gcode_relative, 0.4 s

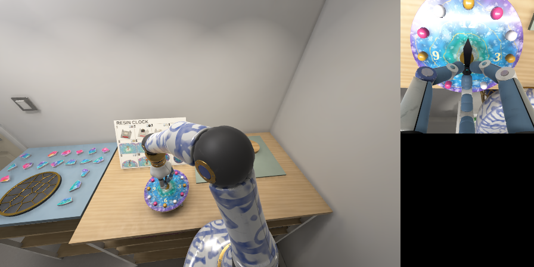R 383 274 125, 1 0 -100, -48 -88 0, 12, tips 0 -14 146, 12 6 146, -13 7 147. Base. Camera 25 143 704, 77 -8 -64, -10 -99 0

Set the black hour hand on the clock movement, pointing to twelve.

G91 G1 X1.1 Y1.1 Z-2.3 A0.0 B0.0 C0.0 S0.0
M100 (index) 1.0 0.0 0.0
M100 (middle) -0.8 -0.4 1.0
